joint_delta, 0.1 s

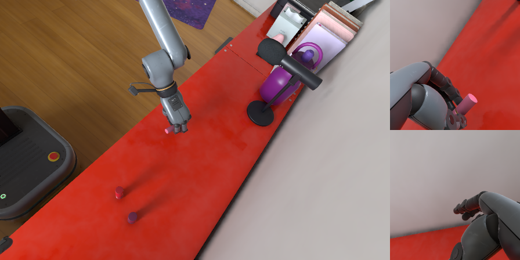R joints 29 56 -12 116 -123 62 -102, 577 -99 937, 24 72 -65, 95 -32 -1, 96, tips 17 -13 122, 29 106 124, 6 107 125, -18 107 121. L joints 30 97 -53 101 -106 23 -170, 541 395 719, 14 16 -98, -96 27 -9, 12, tips 16 -28 124, 24 -57 125, 6 -56 125, -13 -42 57. Torso joints 492. Camera 673 22 1411, -9 51 -86, 77 58 26

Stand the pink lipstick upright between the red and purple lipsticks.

L481505502502546453528488t502488497i500505498m500507497r500501501
